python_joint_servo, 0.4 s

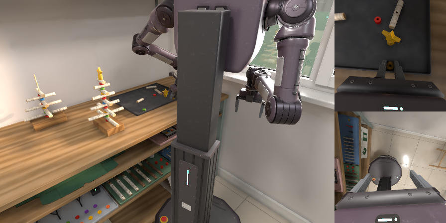R joints -21 9 -23 117 -7 -95 31, 308 -105 89, 0 0 -100, 0 -100 0, 110. L joints 25 55 -60 87 -58 -58 -2, 403 411 22, 12 46 -88, 97 -26 0, 21. Torso joints 872. Base. Camera -739 -268 611, 75 48 -47, 53 -85 -1
right.servo_j([-0.365, 0.149, -0.396, 2.047, -0.126, -1.656, 0.547])
right.gripper.move(0.110)
left.servo_j([0.445, 0.968, -1.042, 1.525, -1.011, -1.006, -0.035])
left.gripper.move(0.021)
torso.move(0.872)
base.move(0.000, 0.000, 0.000)

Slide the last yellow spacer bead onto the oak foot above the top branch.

right.servo_j([-0.366, 0.150, -0.398, 2.049, -0.126, -1.655, 0.549])
left.servo_j([0.412, 1.080, -0.978, 1.668, -1.133, -0.985, 0.070])
left.gripper.move(0.000)
